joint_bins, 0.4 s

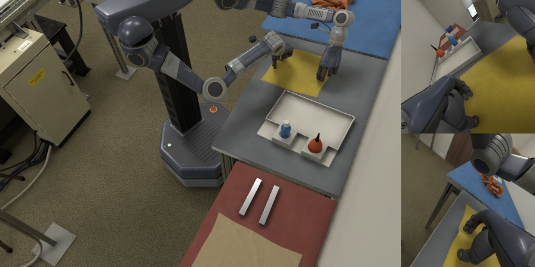R joints -31 62 -63 60 69 -63 -29, 296 311 16, -1 1 -100, -29 96 1, 39, tips 15 12 125, 24 65 125, 6 67 126, -10 40 66, -21 39 59. L joints 66 59 -63 67 88 -90 -76, 490 371 15, 0 -1 -100, -36 93 -1, 42, tips 15 -11 125, 24 -69 126, 7 -68 126, -10 -40 65, -22 -39 59. Torso joints 503. Base. Camera 991 -593 1135, -48 29 -82, 66 74 -13

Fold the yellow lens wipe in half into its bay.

128 128 128 129 128 128 129 20 129 142 125 127 119 127 128 119 126 128 128 124 129 128 126 128 128 128 129 128 128 129 59 128 116 127 127 135 127 127 130 127 128 127 126 129 128 127 128 128 128 128
